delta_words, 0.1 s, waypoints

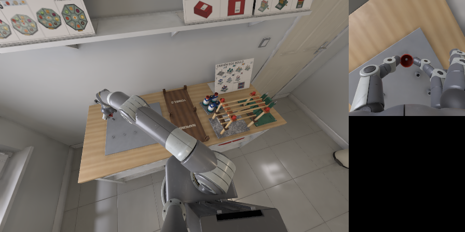R -541 820 548, -35 93 14, 36 -1 93, 28, tips 0 -27 176, 30 109 169, 0 24 178, -30 109 169. Base. Head -5 57. Camera 922, 0 84 54, 100 0 0

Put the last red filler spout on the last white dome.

R right 43 up 21 away 6 ccw 5 close 14t500509497i500494504m500485495r500492505 B500500499 E504497
